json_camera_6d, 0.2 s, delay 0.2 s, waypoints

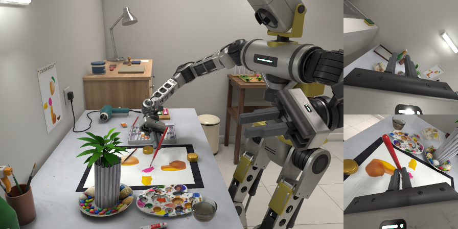R -59 128 1102, 22 78 -59, -73 -27 -62, 8. L 140 20 497, -99 14 -9, -16 -74 66, 22. Base. Camera 572, 0 -94 -34
{"right": {"position": [-0.059, 0.128, 1.102], "rotation": [0.644, -0.570, -0.509, -0.733, -0.272, -0.623], "gripper": 0.008}, "left": {"position": [0.140, 0.020, 0.497], "rotation": [-0.021, -0.663, -0.748, -0.163, -0.736, 0.657], "gripper": 0.022}, "base": [0.000, 0.000, 0.000]}

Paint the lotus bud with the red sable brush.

{"right": {"position": [-0.057, 0.128, 1.104], "rotation": [0.644, -0.572, -0.508, -0.733, -0.270, -0.625], "gripper": 0.000}, "left": {"position": [0.140, 0.020, 0.498], "rotation": [-0.021, -0.659, -0.752, -0.159, -0.741, 0.653], "gripper": 0.022}, "base": [0.000, 0.000, 0.000]}
